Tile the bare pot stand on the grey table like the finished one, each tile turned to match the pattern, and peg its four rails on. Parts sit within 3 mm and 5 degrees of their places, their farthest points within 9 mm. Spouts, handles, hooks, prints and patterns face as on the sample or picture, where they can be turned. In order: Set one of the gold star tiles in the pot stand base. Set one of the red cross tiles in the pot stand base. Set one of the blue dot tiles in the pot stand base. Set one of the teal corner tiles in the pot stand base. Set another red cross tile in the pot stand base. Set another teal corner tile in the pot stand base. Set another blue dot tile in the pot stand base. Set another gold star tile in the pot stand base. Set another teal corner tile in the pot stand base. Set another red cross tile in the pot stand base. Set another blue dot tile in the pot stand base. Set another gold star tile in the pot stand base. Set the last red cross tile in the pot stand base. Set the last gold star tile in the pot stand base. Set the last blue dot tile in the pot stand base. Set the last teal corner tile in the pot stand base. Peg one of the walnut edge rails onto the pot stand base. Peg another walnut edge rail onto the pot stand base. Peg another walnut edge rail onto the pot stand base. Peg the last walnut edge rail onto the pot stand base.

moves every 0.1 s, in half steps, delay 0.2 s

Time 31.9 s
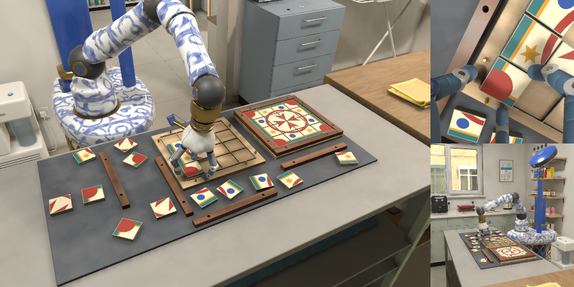C537 R487661432482598509587511547070t500458647i538522646m463521647e465572496

R500496500
R500478500
R497462497i499499500
R485470479497500497500i499498500e489490493
R472486453497502493500e490496478
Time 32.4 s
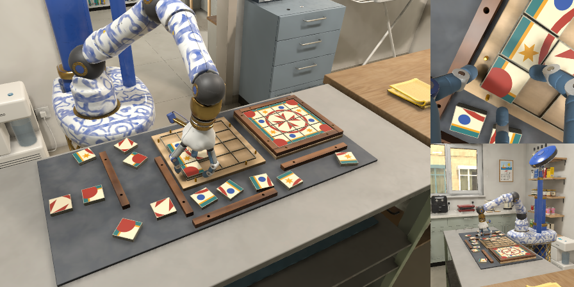C537 R487656432483598509587511547071t500458647i538523646m463521647e464570496

R458494426496502488500e483496460
R446498407492502486500e477498446
R441506398490502485500e474502439
R445510403490502485500e474506436
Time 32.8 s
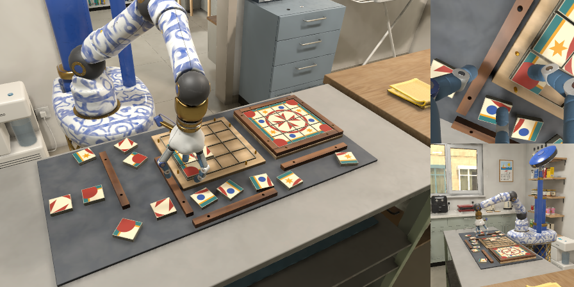C537 R479655417491599505589506546070t500458647i537521647m463522647e460570488

R457512427493502488500e479508452
R474512455494502492500
R489508480
R496502495499500498500
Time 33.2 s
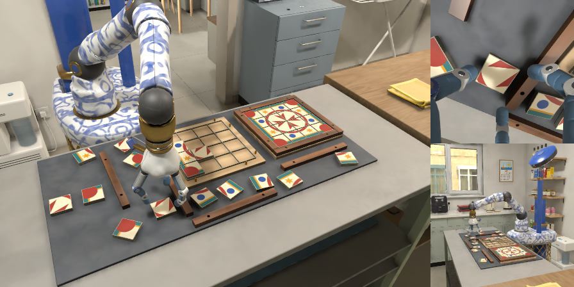C537 R470657400500600500590500544070t500458647i537521647m463522647e456571477

hold
hold
R500518503
R498534504500498500500
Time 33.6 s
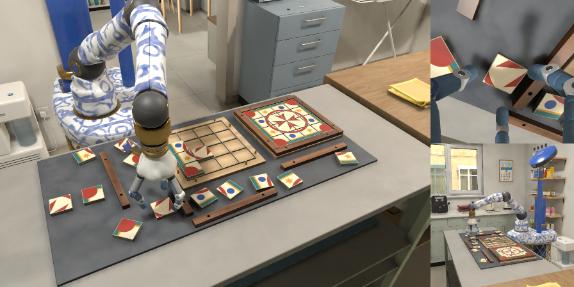C537 R469657400500600500590500544070t500458647i537521647m463522647e455571476

R498534501
R498526501t500503500i498499500m502499500
R500516500t500509500i493496500m507496500
R500508500t500512500i490494500m510494500
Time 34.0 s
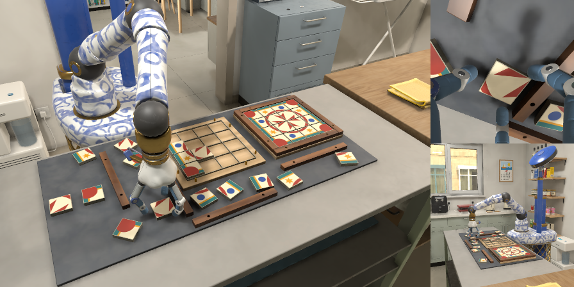C537 R469665400500600500589500545067t500459647i536521647m464521647e456573475

Rt500512500i490494500m511494500
Rt500513500i500501500m500501500
Rt500505500i497500499m503499499
R500502500t500503498i492496497m508496497
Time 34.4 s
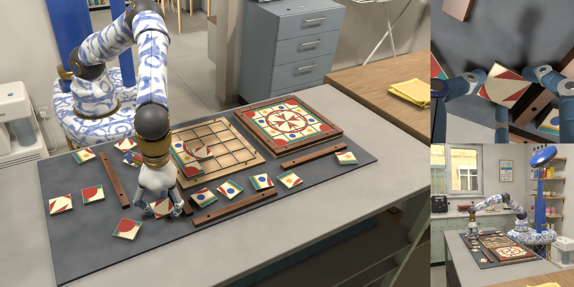C537 R469665400500600500589500545053t500471648i532518647m468518648e456574475

Rt500502497i487492496m514492496
hold
Ri488496497m512496497
Ri489498498
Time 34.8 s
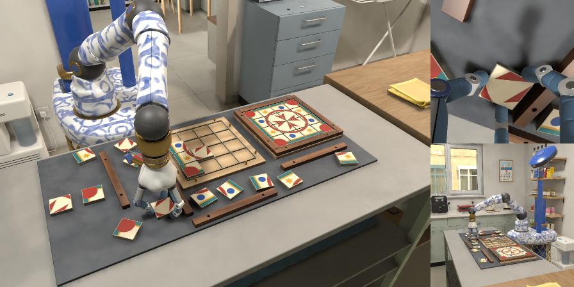C537 R469666400500600500589500545050t500472646i532516646m469516647e457574475

Rt500505499
Ri488498498m511498498
R500496500
R500476500t500503499i490498498m510498498
R501456504498502501500t500502500i490498498m510498498
R507450525500516503500t500501500i491498498m509498498e505478535
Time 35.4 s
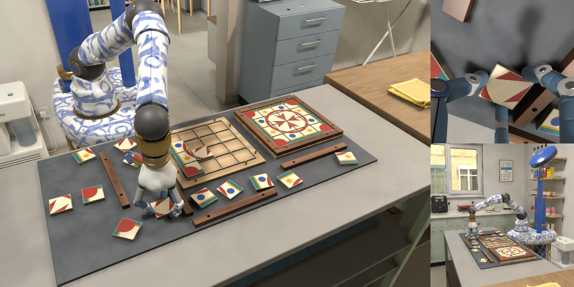C537 R469665400500600500589500545050t500473646i532517647m468517647e456573475

R515456550498534504500i491499498e514476556
R523472576497552505500t500501499m509499498e518476580
R527490597495566504500e523482595
R530498604494572505500
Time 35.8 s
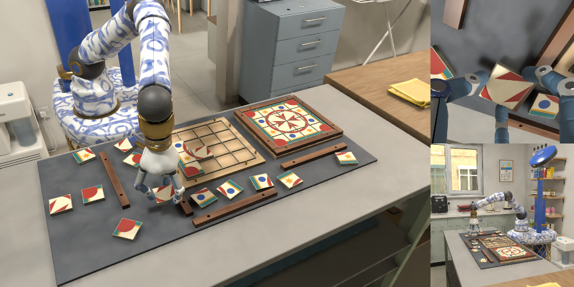C537 R472655411497600498597503522051t500472646i532518647m468517647e458567487

R530500604494572505500
R530500604494572505500i492499498m508499498
R530500607494572505500t500501500e519514606
R531500606491572505500
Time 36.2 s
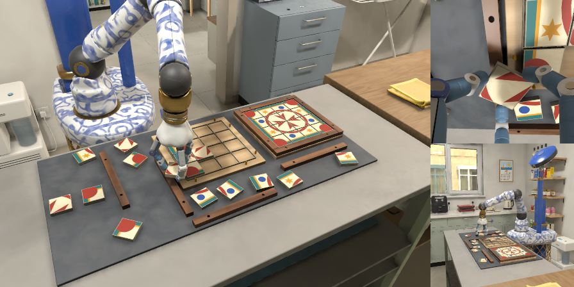C537 R478655433493600495595505468051t500472646i532518647m468518647e462565510

R532500603490572503500
R528500595490566503500
R524502584491558502500t500500499e503534583
R517508563493544501500
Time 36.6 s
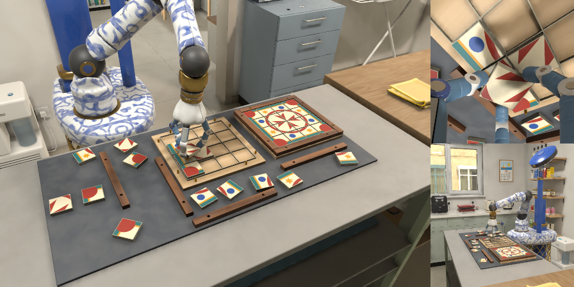C537 R484655454488599493569503428051t500472646i532518647m468518647e463570533

R511510542496530501500
R505506519t500502500i493497498m507496498
R502502506500504500500
hold
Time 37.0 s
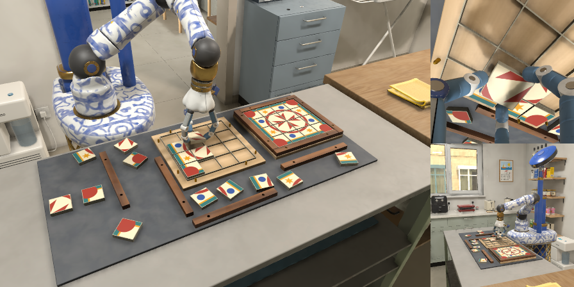C537 R487656466485598492545500411051t500472645i532517647m468517647e463575543

hold
R499504496515502506500i493498499
R499508493526504510500
R501506492519504508500
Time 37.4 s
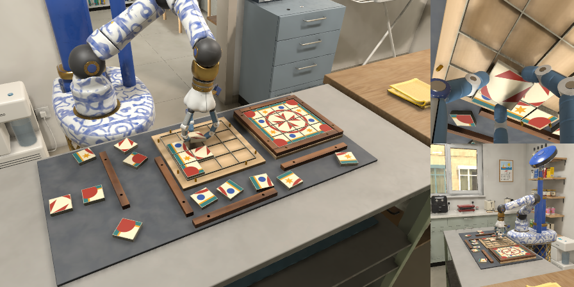C537 R487657466483598496544504410050t500474646i532516646m468516647e465575540

R499506498
R498510501
R499516498m507499499
R499514498t500496500i496500499m504500499
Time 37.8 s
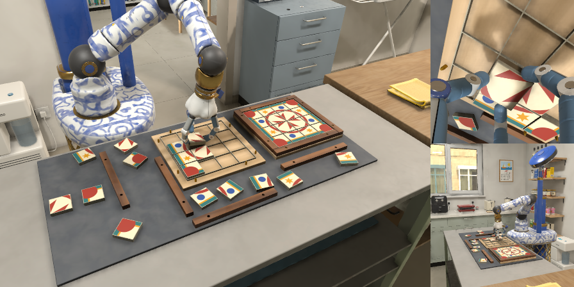C537 R487658466479598505542513410050t500474646i532516647m468516647e467576534

R500510500t500489501i501503500m499503500
Rt500485501i504505500m496505500
Ri505504500m496505500
Ri504503500m495506500
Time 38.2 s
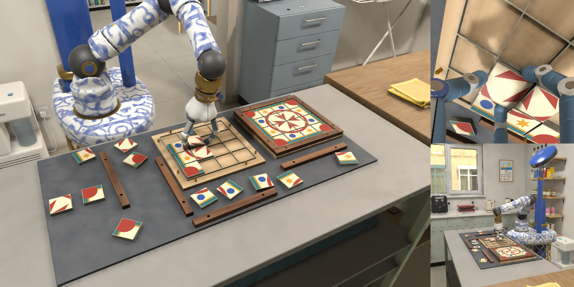C537 R487661466479598505542513410056t500466646i533518647m467516646e468577534

Ri502501500
Rt500499500m497504500
hold
Rm499501501
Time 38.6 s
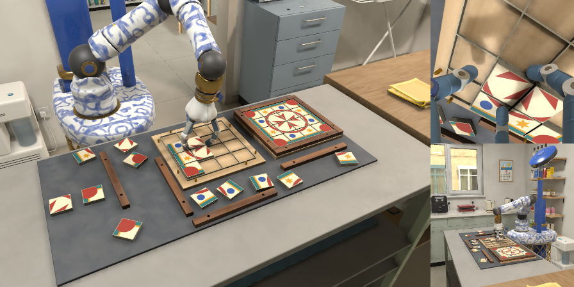C537 R487661466479598504542513410069t500458647i536521647m463522646e468577534

Rm500500501
R500496500i501501500m500499501
R500480500m501499500e497496505
R497464497e493490503
R487470474499502498500m501499500
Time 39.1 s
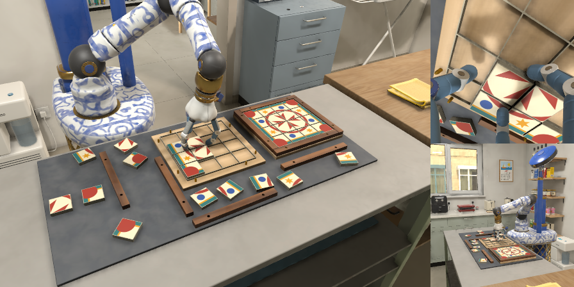C537 R487658466479598504542513410070t500458647i537521647m462522647e468577534

R476484448499504496500m501499500
R465494418498506494500
R454498398497506493500e512500426
R450500391497506493500
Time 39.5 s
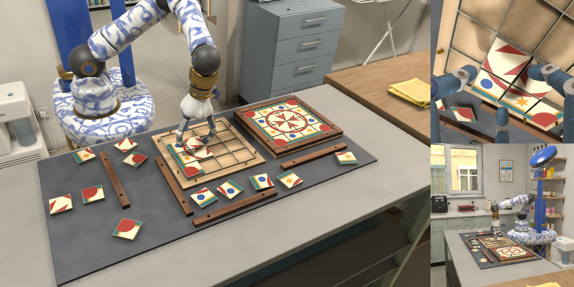C537 R481655452483598504540510409070t500458647i537522647m463522647e468574527

R450500391497508493500
R450500391497508493500
R450500391497508493500e497510407
R450500391497508493500e493516405
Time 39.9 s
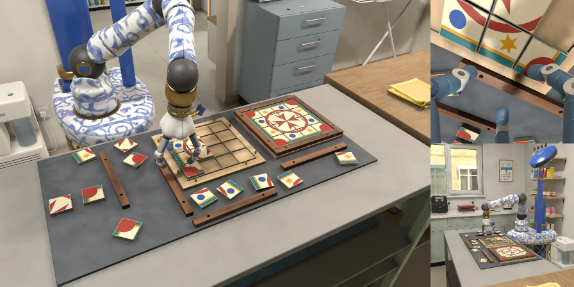C537 R472655430488599503536507407070t500458647i537522647m463522647e469574507

R450500391494506492500e485516404
R451500388495506491500e476518404
R450500391497508493500e469522401
R455504400497508493500e466524410
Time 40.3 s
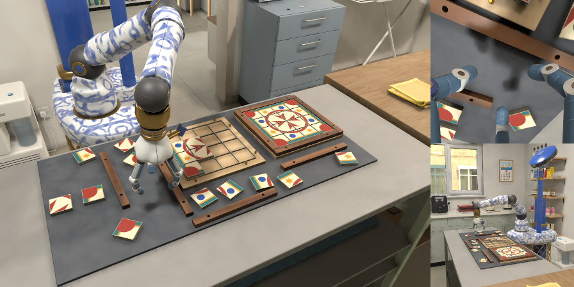C537 R462655406494600502531504405070t500458647i537522647m463522647e465578485

R462508412497506493500e464526421
R472512433496504495500e472524440
R482512455496502495500e481518461
R491506479
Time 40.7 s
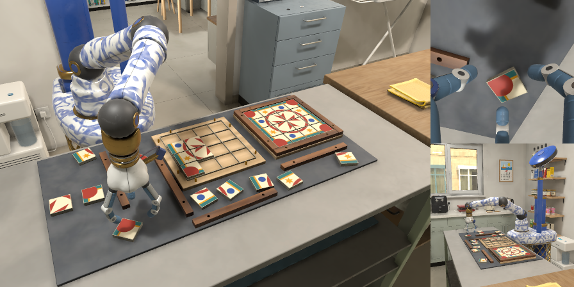C537 R453657385499600501526501403070t500458647i537522647m463522647e458584466

R498502494
hold
hold
R500516500
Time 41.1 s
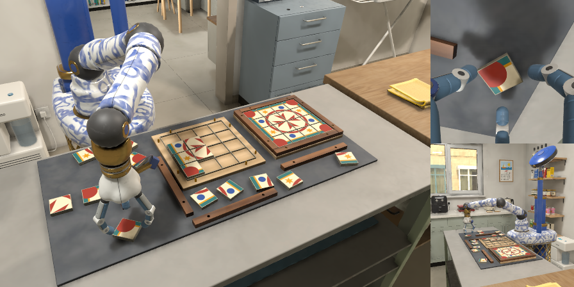C537 R452658384500600500526500403070t500458647i537522647m463522647e457585464

R502534499
R502536499
R500526500t500503500i498499500m503498500
R500516503t500508500i493496500m507495500
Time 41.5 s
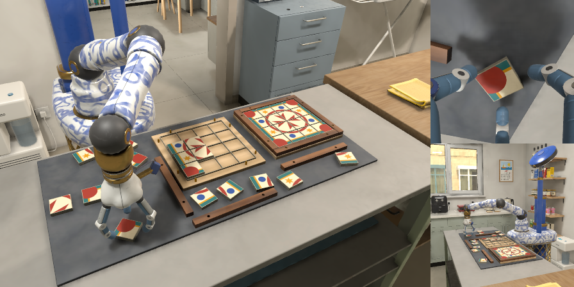C537 R452664383500600500526500403070t500458647i537522647m463522647e457587463

R501508502t500512500i490494500m511494500
Rt500512500i489494500m511494500
Rt500499500i489494500m499500500
R502502499i489494500m498499499
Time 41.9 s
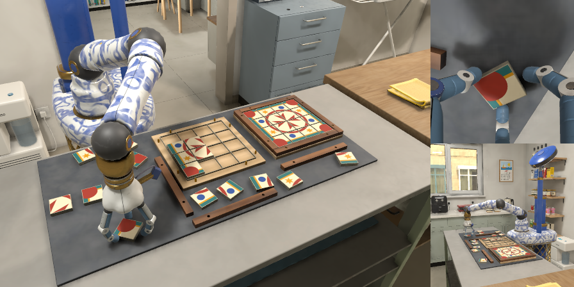C537 R452665384500600500526500403055t500465647i528516647m468520648e458588463

Rt500505498i499499499m505495498
Rt500511498i498499498m511493497
Rt500513497i497498497m514492496
Ri495497498
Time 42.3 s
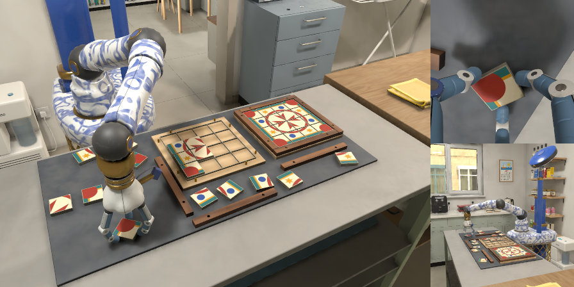C537 R452666384500600500526500403051t500466647i524514646m469521647e458588463

Rt500509498m511489497
Rm510489497
Ri494497498m510488497
R500496500
R500476500t500508498i496498498m508489497
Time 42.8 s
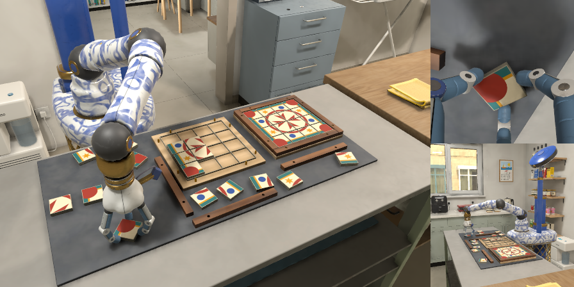C537 R453666384500600500526500403050t500466647i524514646m469521647e458588463

R501456504500502500500i497498499m508490497
R511450527500506500500t500508498i498499499
R527456553500512500500e524472552
R544474580500518500500i499499500m507491498
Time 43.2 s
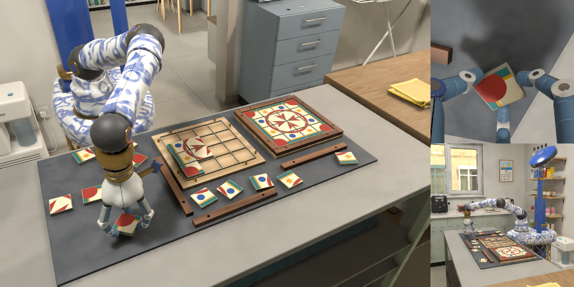C537 R453658386500600500524500403050t500465647i523514646m469520647e458584466

R554492598501524502500t500507499
R555498607501526502500
R557498608501526502500t500507498e532484603
R557500608503524500500e527492604
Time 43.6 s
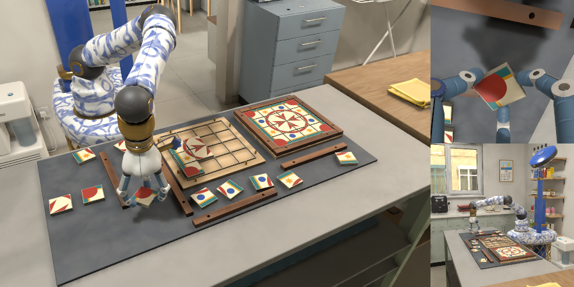C537 R466655409500600499505499400051t500465648i524514646m468520647e465577486

R557500608502524499500e519492603
R557500608502526499500e510494602
R557500608501526502500e505498601
R557500608501526502500e500504598
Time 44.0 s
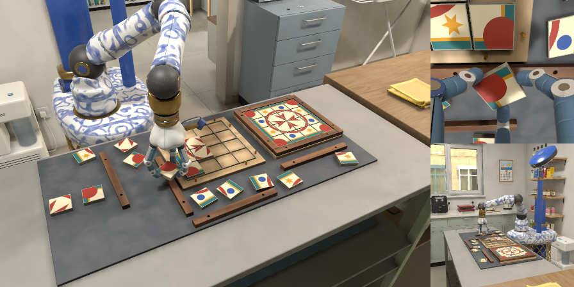C537 R478655433500600499486499401051t500465647i524514646m468520647e470576510

R557498608503524500500e495508596
R557498608502524499500
R557500606502526499500
R557500606503526500500e484518582
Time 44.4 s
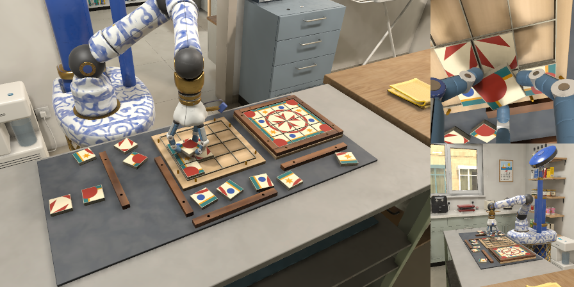C537 R489655454500600500470500405051t500465647i524514646m468520647e468577532

R556500604501524502500e483522578
R552506599500522500500e481520569
R545508587502520499500e483520555
R534510565502516499500
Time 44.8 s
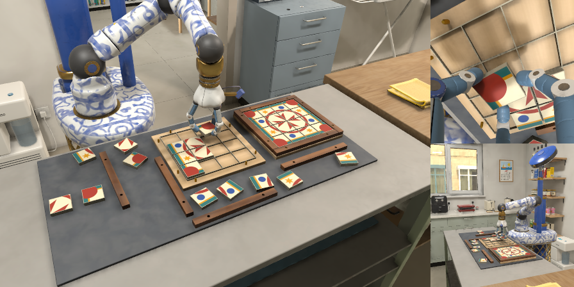C537 R501655478499600499452499412051t500465647i524514646m468520647e464581549

R524510542502510499500
R511508520
R502502506
hold
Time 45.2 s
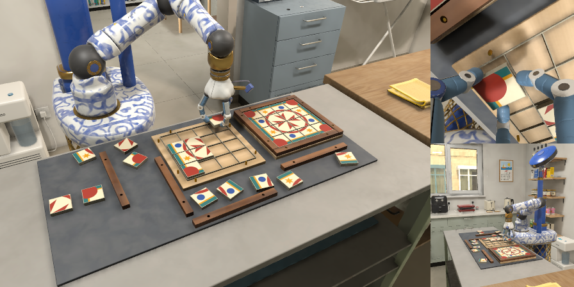C537 R506658488500600500445500416051t500465647i524514646m468520647e462584555

hold
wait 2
R499508498503502503500
R499516498504502505500
R500518500
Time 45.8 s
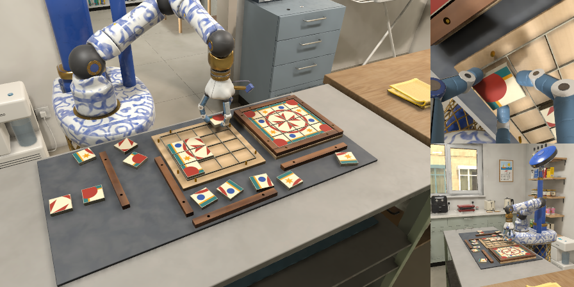C537 R506658488499600501445500417051t500465647i524514646m468520647e463584555

R498518501t500505499i499499500m505494499
R498514501t500502500i499500500m502498500
R500510500t500499500i501500500m499500500
Rt500499500i501501500m499500500
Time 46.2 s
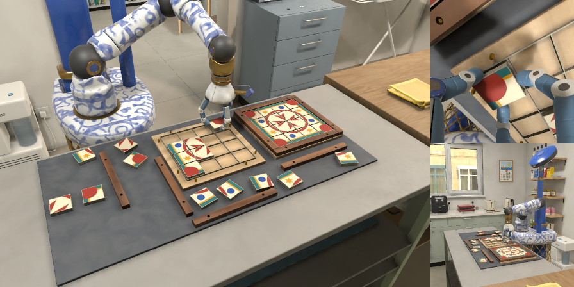C537 R506662488498600502445500417052t500465647i524514646m468520648e464586554

Rt500498500i502501500m498501500
Rt500498500i503502500
Rt500494500i507504500m495502500
Rt500493499i511506500m495502499
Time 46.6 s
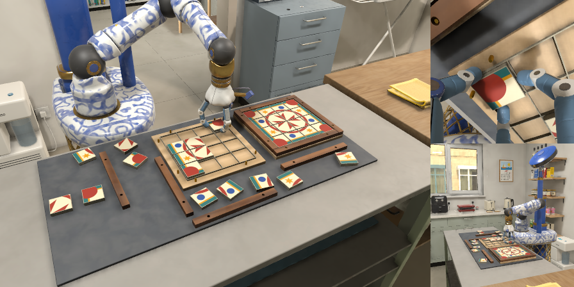C537 R506663488498600502445500417056t500463647i526515647m466522648e464586554

Rt500496499m497500499
Rm500499499
hold
R500496500
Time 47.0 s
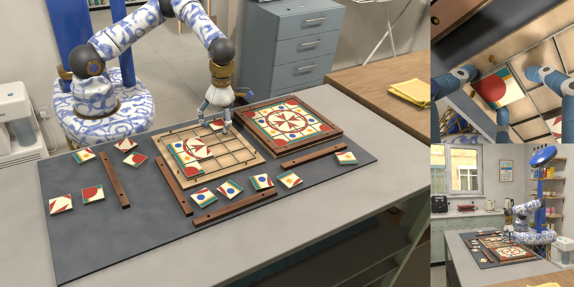C537 R506663488498600502445500417070t500457646i536521647m462522647e464586554

R500478500
R499462496500498500500e496488495
R501464473500486500500m500499500e506488479
R506476447500472500500e518484455
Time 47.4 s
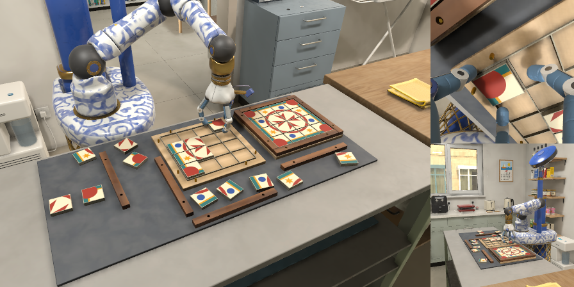C537 R506657487498600502446500416070t500457646i537521647m463522647e463584554

R507488417502456499500e526484430
R508496396500442497500e532490412
R509500387500438497500e530494404
R509500387499438498500e525498400
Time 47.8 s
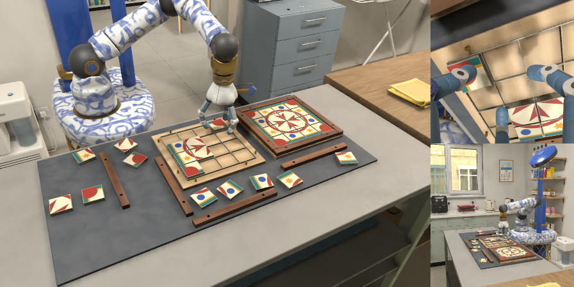C537 R508655468498600502480501402070t500457646i537521647m463521647e469581540

R508500388499438498500e519504400
R508500388500438497500e515508398
R508500388500438497500e510512397
R509500390497438497500e504518397
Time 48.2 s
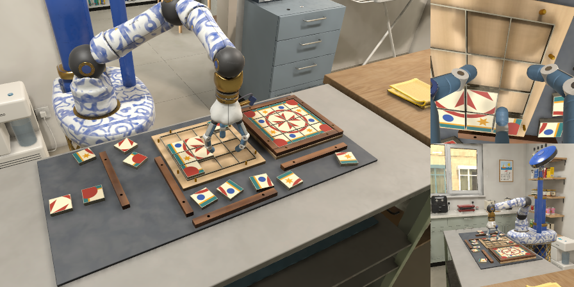C537 R510655443498600502527502404070t500457646i537521647m463521647e474582517

R510504397497442497500e498522402
R508510411499450498500e494526410
R506512434499462498500e494524433
R505512455499474498500
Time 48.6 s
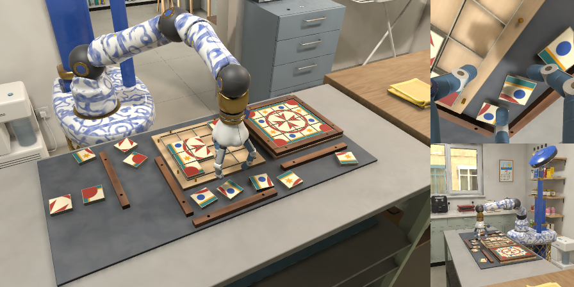C537 R512656424499600501560501420070t500457646i537521647m463521647e474587494

R502506477499486498500
hold
hold
hold
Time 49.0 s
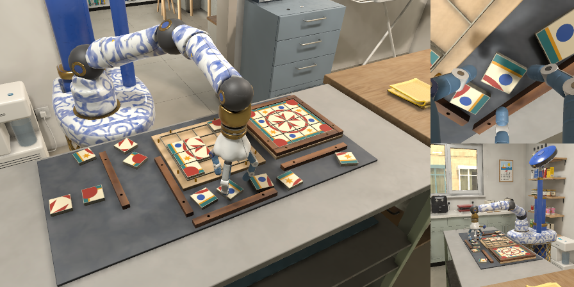C537 R512658418499600500570501429070t500457646i537521647m463521647e473590488

R500518503
R497534505499500498500
R495534504
R498526501t500503500i498499500m503499500
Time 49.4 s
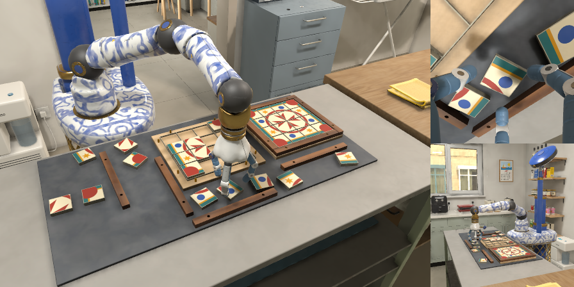C537 R512661418500600500570500429070t500457646i537521647m463521647e473591489

R500518500t500508500i493496500m507496500
R500510500t500512500i490494500m511494500
Rt500512500i490494500m511494500
Rt500512500i500501500m500501500
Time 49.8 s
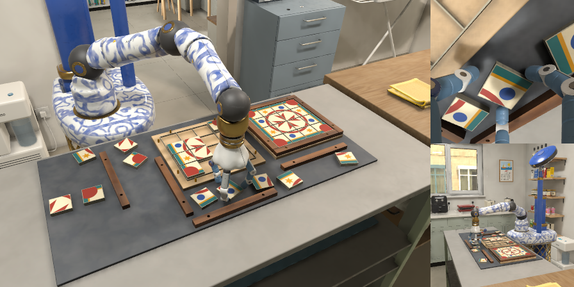C537 R512666418500600500570500429056t500467646i532518647m468518647e474592489

Rt500512500m499502499
Rt500501499i493497498m507497498
Rt500500498i486492496m514492496
Rt500499498i486492496m515492496
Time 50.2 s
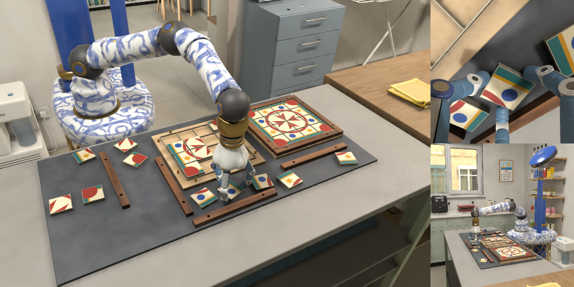C537 R512666418500600500570500429051t500476647i532519647m467519647e474592489

Rt500503498i489496497m511495497
Rm511498498
hold
hold
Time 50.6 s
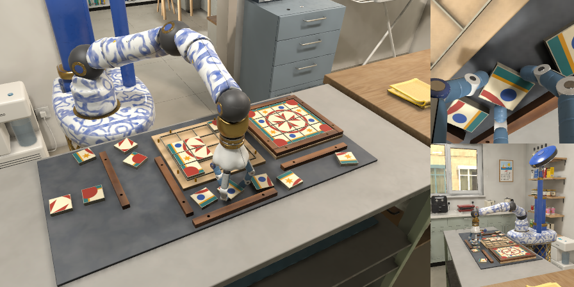C537 R512666418500600500570500429049t500473645i532515647m468516647e474592489

R500476500t500502500i490499498m510498498
R498454504500498500500i491499498
R490448529500484500500t500501500m509498498e495466532
R482454561500466500500i492499498e496452565
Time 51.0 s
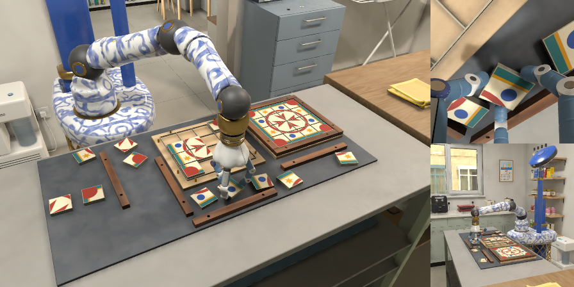C537 R511660419500600500572499430049t500473646i532516647m468516647e473589490

R473470594501450502500e488438590
R465488616501436502500m508498498e476430604
R462498625501430502500e465430606
R462500628501430502500t500500499m508499498e453434597
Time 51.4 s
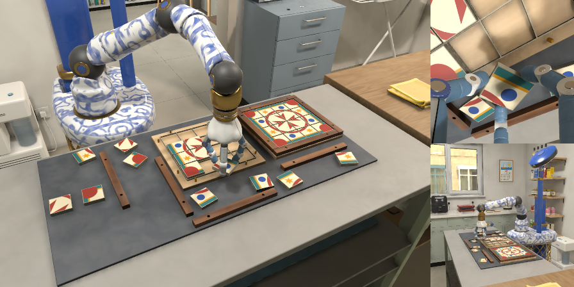C537 R506655437501600500591499458050t500473646i532516647m468516647e470576508

R461500627501430502500e439436587
R461500624501430504500e432440575
R465504616501434504500e432448560
R470508604501442502500t500500501i493499499e437458546
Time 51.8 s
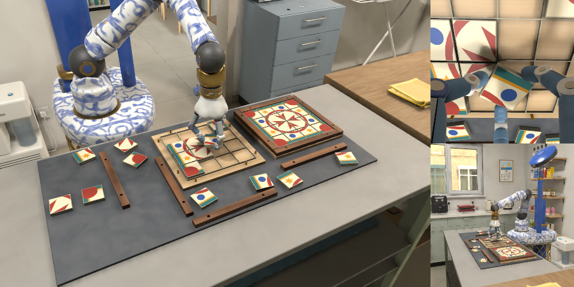C537 R498655464501600500600499510050t500472645i532516647m468516647e457562528

R476510579501456502500e453472531
R484512554501470502500t500501500i492498498m508498498e473484517
R493508526501484502500i492498498
hold
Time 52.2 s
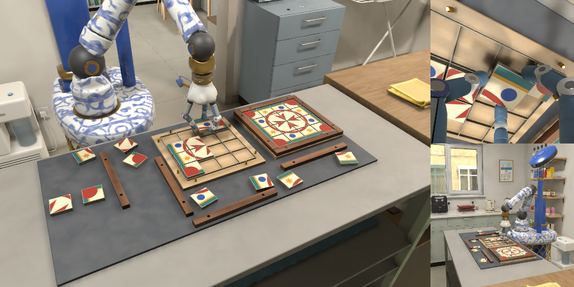C537 R492657482500600500590500544050t500472646i532516647m468516647e446555536

hold
hold
R499508498
R497516500497500500500
